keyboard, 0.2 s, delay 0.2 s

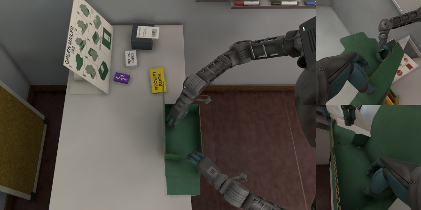R 93 1349 582, 0 100 -1, -71 -1 -71, 40, tips 15 19 124, 21 74 126, 4 75 125, -12 75 121. L 164 1294 370, -41 81 42, 57 59 -58, 61, tips 15 -9 125, 21 -84 125, 4 -84 125, -13 -84 122. Base. Camera 2147, 0 90 44, 100 0 0

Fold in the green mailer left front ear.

R> z12 middle 1 0 0 L> a13 w22 k1 e6 l2 x1
